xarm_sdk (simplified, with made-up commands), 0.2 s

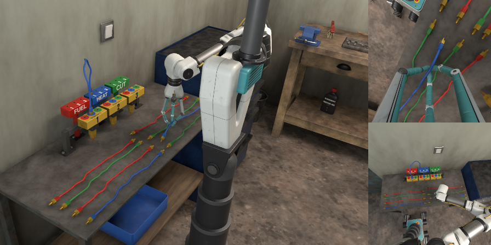R 376 -348 49, 0 0 -100, 100 -1 0, 0, tips 0 -3 201, 3 4 201, -5 3 201. Base. Camera -289 876 929, 38 -76 -53, -87 -49 8
arm.set_servo_cartesian([376.1, -348.1, 48.5, -179.7, 0.1, 89.5])
arm.set_gripper_position(0)
arm.move_thumb(0.0, -2.9, 200.6)
arm.move_index(3.2, 4.4, 201.4)
arm.move_middle(-5.4, 3.1, 200.7)
base.move(0.0, 0.0, 0.0)

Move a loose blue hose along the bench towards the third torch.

arm.set_servo_cartesian([375.9, -344.4, 18.7, -180.0, 0.0, 89.5])
arm.set_gripper_position(81)
arm.move_thumb(0.0, 12.3, 194.6)
arm.move_index(-15.3, -8.5, 192.6)
arm.move_middle(12.3, -7.1, 192.9)
base.move(0.0, -0.1, 0.0)
